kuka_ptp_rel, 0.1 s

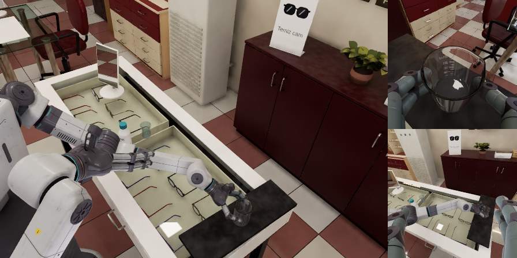R joints 84 37 -43 100 -81 69 -99, 519 -3 596, 30 84 -45, 94 -35 -3, 126, tips 0 -75 146, 12 74 147, -12 74 147. L joints 51 7 -5 36 -145 30 -122, 865 213 75, 80 -19 -58, -23 -97 0, 64, tips 0 41 145, 12 -40 146, -12 -40 146. Torso joints 271. Camera 747 -497 1130, -8 74 -67, 99 13 2

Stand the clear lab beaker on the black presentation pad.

L: GRIP(64.8)
L: SET_index({index_x 0.0, index_y -2.1, index_z 0.0})
L: SET_middle({middle_x 0.0, middle_y -2.1, middle_z 0.0})
